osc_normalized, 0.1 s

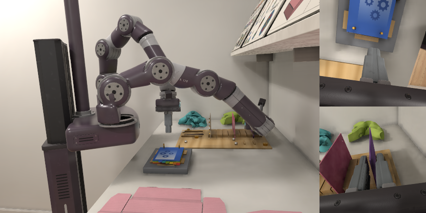R 669 -52 79, 42 89 -18, 91 -42 0, 17. L 265 -84 100, -11 -23 -97, -91 42 0, 0. Base. Camera 13 -1036 356, 22 96 -16, 97 -24 -6

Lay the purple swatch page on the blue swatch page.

[0.002, 0.004, 0.000, 0.000, 0.000, 0.000, 0.65, 0.000, 0.000, 0.000, 0.000, 0.000, 0.000, 1.00, 0.000, 0.000, 0.000]
